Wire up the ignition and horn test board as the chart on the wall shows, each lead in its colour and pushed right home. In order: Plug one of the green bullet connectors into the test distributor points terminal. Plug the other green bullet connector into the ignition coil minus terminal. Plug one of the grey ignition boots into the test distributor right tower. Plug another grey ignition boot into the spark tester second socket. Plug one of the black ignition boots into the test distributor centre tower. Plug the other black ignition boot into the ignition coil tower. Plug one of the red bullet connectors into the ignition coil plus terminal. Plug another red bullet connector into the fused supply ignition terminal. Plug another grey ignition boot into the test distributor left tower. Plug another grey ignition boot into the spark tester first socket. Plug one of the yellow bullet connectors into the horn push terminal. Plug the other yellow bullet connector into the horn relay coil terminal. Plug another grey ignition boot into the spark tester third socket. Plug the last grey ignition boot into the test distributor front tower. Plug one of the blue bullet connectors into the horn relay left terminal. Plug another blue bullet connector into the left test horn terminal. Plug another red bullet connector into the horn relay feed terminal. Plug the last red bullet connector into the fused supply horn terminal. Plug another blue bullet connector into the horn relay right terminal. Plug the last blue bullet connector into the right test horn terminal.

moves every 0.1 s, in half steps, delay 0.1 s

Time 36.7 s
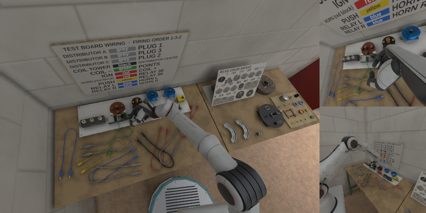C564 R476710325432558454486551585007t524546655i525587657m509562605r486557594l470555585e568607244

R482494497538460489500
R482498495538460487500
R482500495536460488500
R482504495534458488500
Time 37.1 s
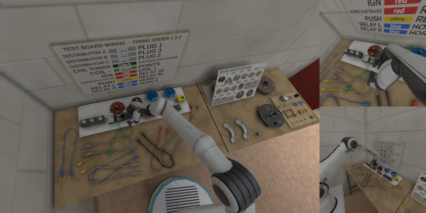C564 R473710324453576455462528588007t524546655i525587657m509562605r486557594l470555585e564608243

R482506497534458488500
R482510497536458488500
R482512495534458488500
R482514497534456488500
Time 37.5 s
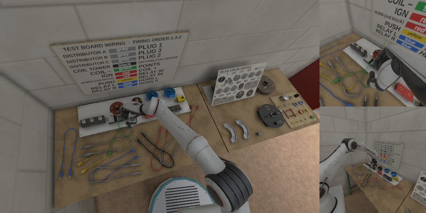C564 R470713324475591466437511577007t524546655i525587657m509562605r486557594l470555585e561611243

R483516499534456488500
R481516499534456488500
R483518499532458489500
R483520499532460489500
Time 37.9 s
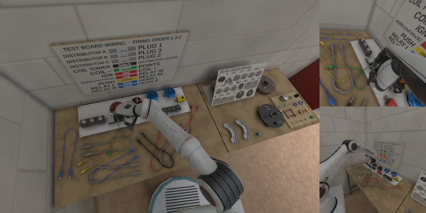C564 R466718325493599485415502553007t524546655i525587657m509562605r486557594l470555585e556614244

R485522500524468491500
R492520500515480496500
R498514499506492498500
R501502498502498501500
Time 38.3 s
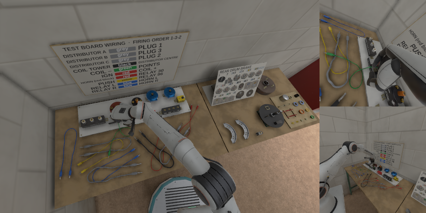C564 R464723326500600500406500534007t524546655i525587657m509562605r486557594l470555585e553617244

hold
hold
hold
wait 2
R501476498t500498500i500501499
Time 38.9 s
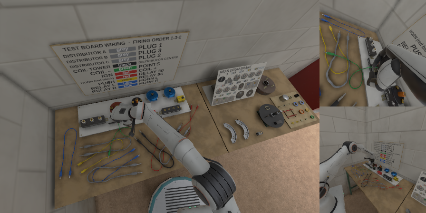C564 R464723326500600500406500534007t524546655i525587657m509562605r486557594l470555585e553617244

R498462492498498501500
R484474465490492503500t500499500i500501500
R469508434482484503500
R459532416476480505500
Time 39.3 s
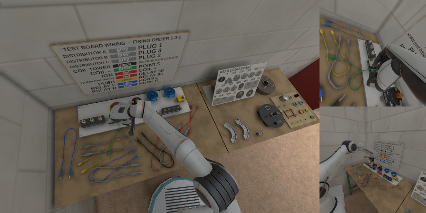C564 R462718323499600497405500531009t524545655i525588656m509562605r486557594l470555585e553615243

R455540409475478507500
R457544406475478507500
R459546408476478509500
R460550410476480509500
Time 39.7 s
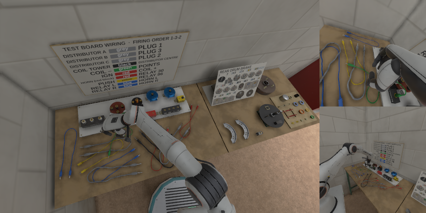C564 R453726304497598481401500516009t524545655i525589657m509562605r486557594l470555585e548621243

R465552421479484508500
R479552450487490506500
R494544481493496504500
R501526496
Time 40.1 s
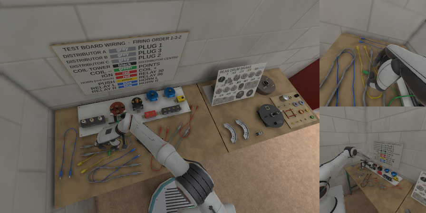C564 R445738287497594467400498504009t524545655i525589657m509562605r486557594l470555585e542630244

hold
hold
hold
hold
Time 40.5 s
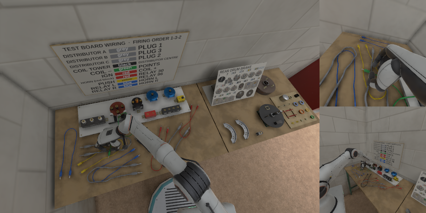C564 R445741287496594466400497503009t524545655i525589657m509562605r486557594l470555585e542633246

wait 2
R503498497
R502500491
R499502490500498500500
R499504488
R501506489
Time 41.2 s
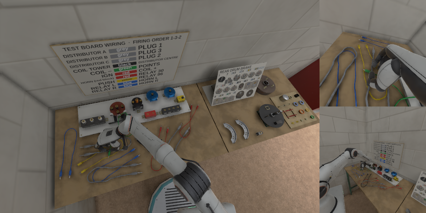C564 R445741286496594466400497503009t524545655i525589657m509562605r486557594l470555585e541633245

R501504489
R499504490
R500506492
R500508494
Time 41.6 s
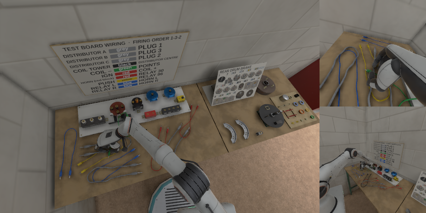C564 R445743284496594465400497503009t524545655i525589657m509562605r486557594l470555585e541633245

R501510496
R501510498
R502508499
R502506499
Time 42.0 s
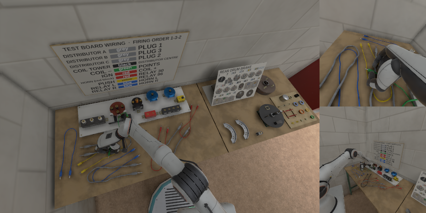C564 R445746283496594465400497503009t524545655i525589657m509562605r486557594l470555585e540634245

R503508497
R503510497
R502498499
R503496497i499501501
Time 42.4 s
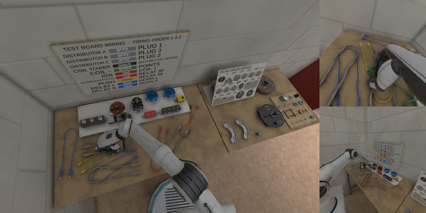C564 R444747283495594466400496503009t524545655i525588656m509562605r486557594l470555585e540635245

R503498497
hold
hold
hold
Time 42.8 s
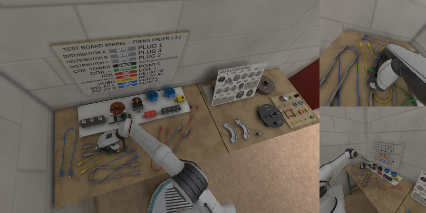C564 R444746283496594466400496503009t524545655i525589657m509562605r486557594l470555585e540635245

R503500497
R503502497
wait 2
Rt500505500i500495500
hold
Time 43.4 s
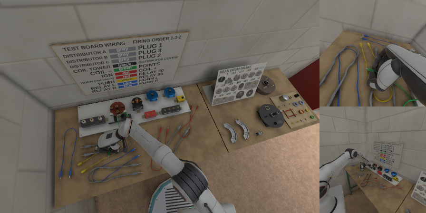C564 R444746283496594466400496503009t524545655i525589656m509562605r486557594l470555585e540635245

Ri500499500
Rt500503500i500501500
hold
Rt500502500
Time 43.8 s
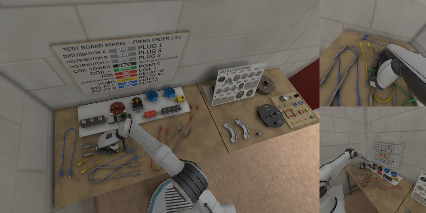C564 R444746283496594466400496503003t524550655i525588656m509562605r486557594l470555585e540635245

Rt500503500
Rt500503500
Rt500503500
Rt500503500
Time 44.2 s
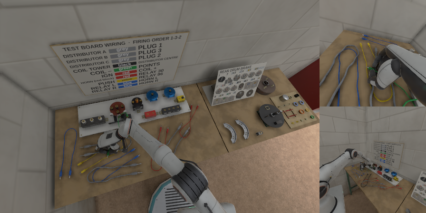C564 R444746283496594466400496503000t524553655i525588656m509562605r486557594l470555585e540635245

Rt500503500
Rt500503500
Rt500503499
Rt500503499
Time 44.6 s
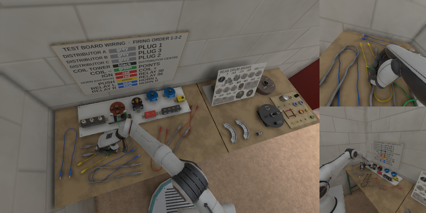C564 R444746283496594466400496503000t524556655i525588656m509562605r486557594l470555585e540635245

Rt500503500
hold
Rt500503500
Rt500503500
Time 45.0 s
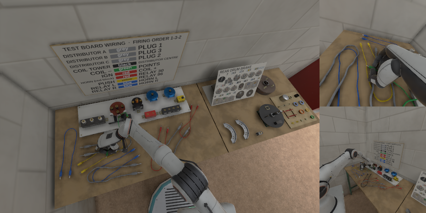C564 R444746283496594466400496503000t525559655i525588656m509562605r486557594l470555585e540635245

Rt500500499i500498500
Rt500502498i500496499m500500497r500500498l501500498
Rm500500496r500500496l501500496
Ri500496498m500500496r500500496
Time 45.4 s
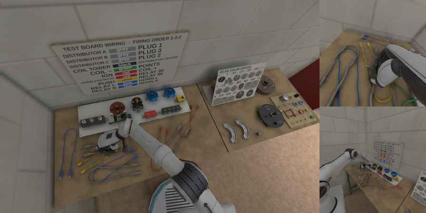C564 R444747283496594466400496503000t525560654i525587656m509562604r486557593l470556584e540635245

Rt501503498i501495498m500500496r500501496l500501497
Rt501504498m500500496r500501497l500501497
Ri501495498m500500496r500501497l500501497
R502488499t501505497i501494498r500501497l500501497
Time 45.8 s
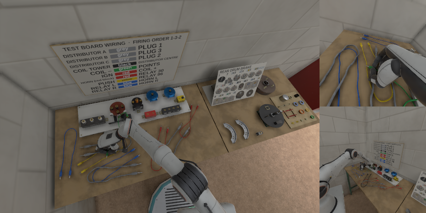C564 R444747283496594466400497503000t525560654i525586656m509562598r486558588l470557579e540635245

R502466501t501506497m500501497
R511444516510502493500i501493498r499501498l500501498
R524434541527506480500
R535438559542510473500t501508496i501492497m500500498r500501498l501500498
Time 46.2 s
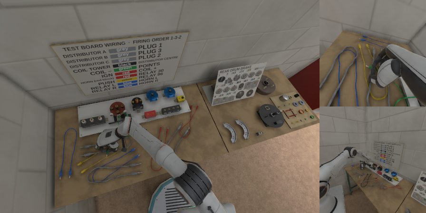C564 R446739286499596471400500504000t525560654i525586656m509563595r486559585l469558576e541630244

R537442571548512472500
R539446572551512473500t501510495i501491496m500500497r500501497l501500498
R539450570551510473500
R540452566551510475500t502511494i502490495m500501498r499501498l500501499
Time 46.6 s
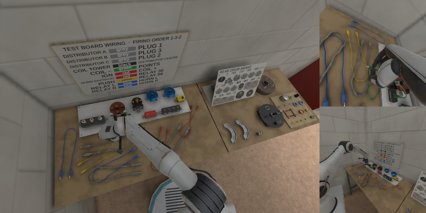C564 R455728303517599503403516516000t524560655i525585656m509563592r486560582l470558574e544617236

R539456564548508478500
R540460559544506481500t502512494i502489495m500501498r500501498l500501499
R539462557543506484500
R537462556542504486500
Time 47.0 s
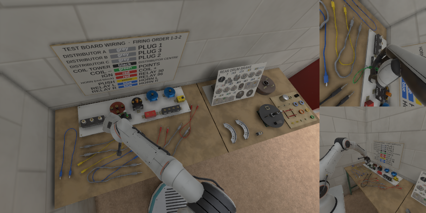C564 R464719319531589533407522529000t524560655i525585656m509564590r486560581l469559573e546610230

R536464554537502485500
R536466552535502486500
R535470550536502488500
R534474546535502490500
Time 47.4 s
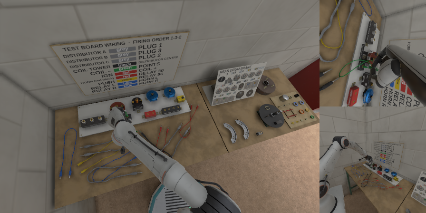C564 R472711332539575553409521537000t524560655i525585656m509564589r486561580l469559573e547607228

R532480545533500493500
R528486548533498493500
R525494551534498494500
R521500559534500494500
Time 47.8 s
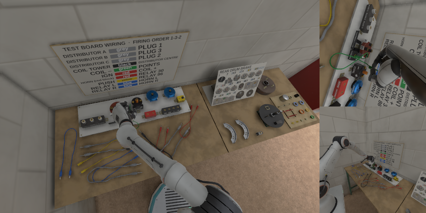C564 R478707343542559569410516541000t524560655i525585656m509564589r486561580l469559573e547607229

R516504564536498496500
R510510570537496500500
R501520570538494504500
R496530559532494503500
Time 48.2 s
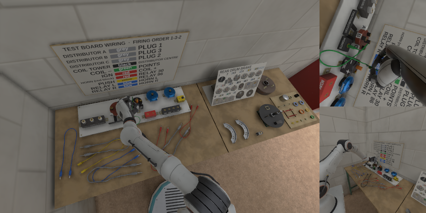C564 R481708359542540581410506543000t524560655i525585656m509564589r486561580l469559573e545614234

R499538540521494502500
R502530520513494502500
hold
hold
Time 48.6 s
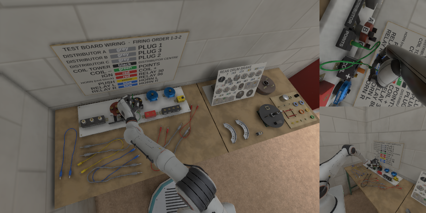C564 R480714367539530587409499541000t524560655i525585656m509564589r486561580l469559573e542625241

R504500499
hold
hold
R501496498
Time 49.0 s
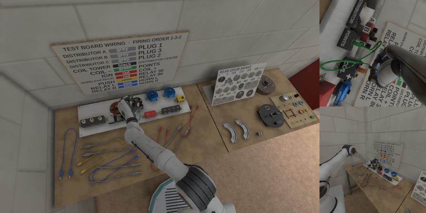C564 R480715367538530588408498540000t524560655i525585656m509564589r486561580l469559573e542625241

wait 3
R502500499
R502502499
R502504499501500502500
R502504499501500504500
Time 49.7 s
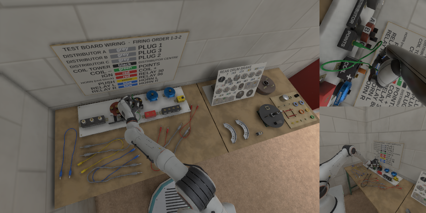C564 R480715367538530588409498540000t524560655i525585656m509564589r486561580l469559573e542626241

R502506499
R502506499501500502500
R501504498
R501504498
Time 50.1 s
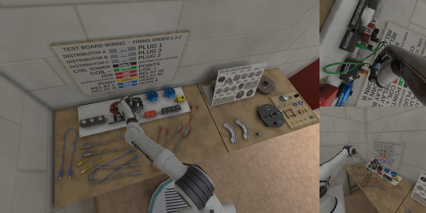C564 R480717367538530588409496540000t524560655i525585656m509564589r486561580l469559573e541627242

R501504498
R504504499
R504502499
R503504497
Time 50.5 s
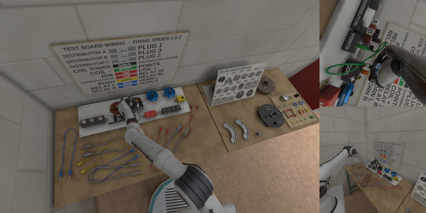C564 R480718367538530588409496540000t524560655i525585656m509564589r486561580l469559573e541628242

R501504498
R501504498
R502504499
R502496499
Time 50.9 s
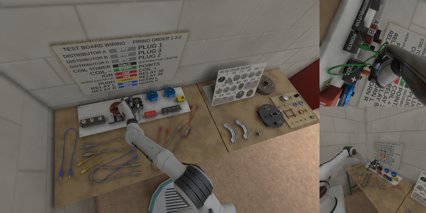C564 R480719367538530588409496540000t524560655i525585656m509564589r486561580l469559573e541629242

hold
hold
R501498498
hold
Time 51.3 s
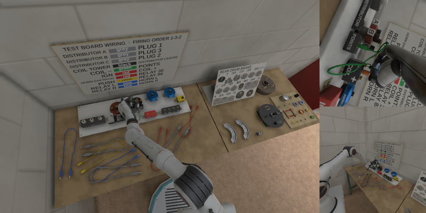C564 R480719367538530588409497540000t524560655i525585656m509564589r486561580l469559573e541629242

hold
Rt502513491i502488494
R502502499t504520487i504482490
R501506498i504481490
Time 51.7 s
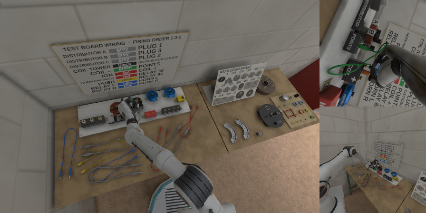C564 R480719367538530588409496540000t524560655i525585656m509564589r486561580l469559573e541629242

R503510497t504521487
R503512497
R505512496
R505514495
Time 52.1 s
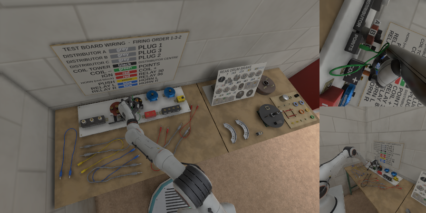C564 R480720367538530588409496541000t524561655i526586657m509564589r486561580l469559573e541630243

R505518496
R505520496i503479489l500500499
R505522496
R505524496
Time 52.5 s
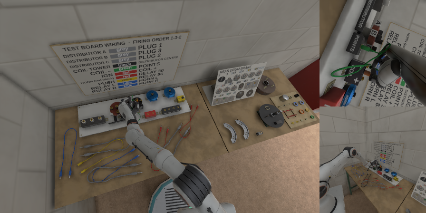C564 R480721367537530588409495540000t522561654i526586657m509564589r486561580l469559572e540630243

R505524496
R505522496
hold
hold
